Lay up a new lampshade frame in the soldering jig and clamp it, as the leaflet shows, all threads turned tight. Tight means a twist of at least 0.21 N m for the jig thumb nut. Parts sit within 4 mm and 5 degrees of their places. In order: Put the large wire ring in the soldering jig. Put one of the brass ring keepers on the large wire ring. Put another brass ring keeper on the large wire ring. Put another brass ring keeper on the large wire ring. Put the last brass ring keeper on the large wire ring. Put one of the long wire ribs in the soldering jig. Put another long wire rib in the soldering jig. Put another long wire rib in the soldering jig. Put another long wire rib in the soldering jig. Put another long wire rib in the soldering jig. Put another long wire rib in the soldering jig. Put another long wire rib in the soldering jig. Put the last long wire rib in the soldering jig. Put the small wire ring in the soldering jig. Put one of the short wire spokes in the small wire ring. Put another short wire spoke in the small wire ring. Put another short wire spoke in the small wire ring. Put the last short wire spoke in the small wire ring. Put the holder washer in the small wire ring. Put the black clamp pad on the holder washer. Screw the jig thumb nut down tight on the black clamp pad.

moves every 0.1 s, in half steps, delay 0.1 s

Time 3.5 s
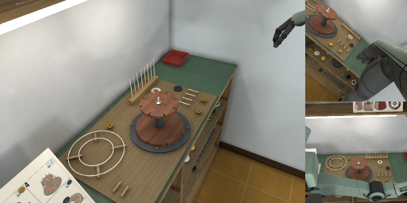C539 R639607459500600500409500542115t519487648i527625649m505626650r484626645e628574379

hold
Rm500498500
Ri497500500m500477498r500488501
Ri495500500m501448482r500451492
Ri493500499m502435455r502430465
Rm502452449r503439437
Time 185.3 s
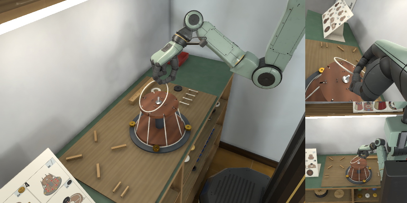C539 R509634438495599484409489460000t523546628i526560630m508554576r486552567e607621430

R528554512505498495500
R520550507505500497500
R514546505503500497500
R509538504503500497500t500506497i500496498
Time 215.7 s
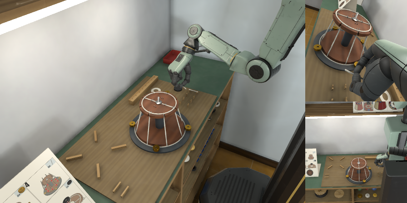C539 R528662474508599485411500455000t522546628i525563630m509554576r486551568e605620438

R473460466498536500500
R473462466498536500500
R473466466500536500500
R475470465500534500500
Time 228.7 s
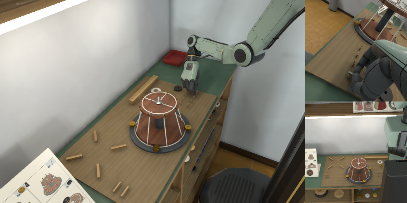C539 R549687498515598491448500414000t522547628i525562631m508553577r486550568e595614459

R478454468502522501500
R470454454503530503500
R464452447503534505500
R460448440503536505500
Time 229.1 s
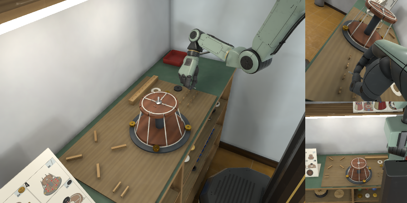C539 R543676489511599491432501427000t522547628i525562631m508554577r486551568e601618448

R458442438501538504500
R457440434501538504500m500500499r500501499
R455440433503536503500
R454440431503536503500
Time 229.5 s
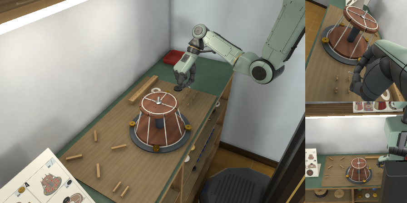C539 R533663475507599492414501448000t522547628i525562631m508554576r486551567e607620435

R452440430503536505500
R452442430503536503500
R452446430503536503500
R452452432503536503500
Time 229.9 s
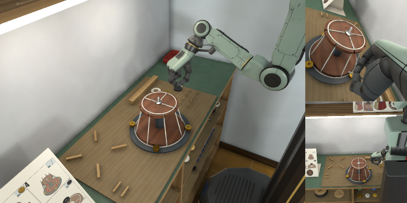C539 R523650460503600494404501474000t522547628i525562631m508554576r486552567e614621427

R452458432503536503500
R453464435503536503500
R456470439505534503500
R456478441505534503500
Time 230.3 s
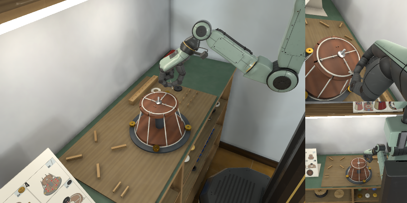C539 R512642446501600497400501501000t522547628i525562631m508554576r486552567e616621426

R457484443504534501500
R455488445504534501500
R455496445504534501500
R456504447504534499500
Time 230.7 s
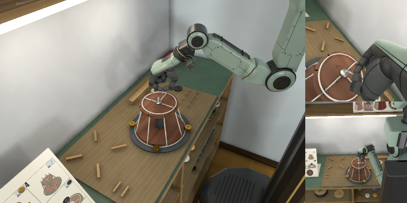C539 R503640434500600501404500527000t522547628i525562631m508554576r486552567e610621427

R458512449506534499500
R464524455506532499500
R470536464503526497500
R483542480501516498500
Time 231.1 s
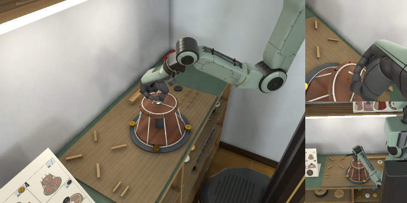C539 R495645424503600504413501549000t522547628i525562631m508554576r486552567e600620424

R492540494500506500500
R500528500
hold
hold
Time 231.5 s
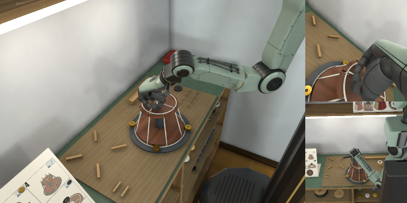C539 R494651423503600504414501551000t522547629i525562631m508554576r486552567e601620424

hold
R500506500
R500512500500502500500
R500512500
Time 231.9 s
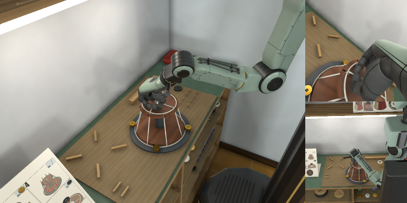C539 R494652423503600504415501552000t522547629i525562631m508554576r486552567e601620424

R500510500
R500508500
Rt501505498i501496498
Rt500503498i500498498m500500502r500499502
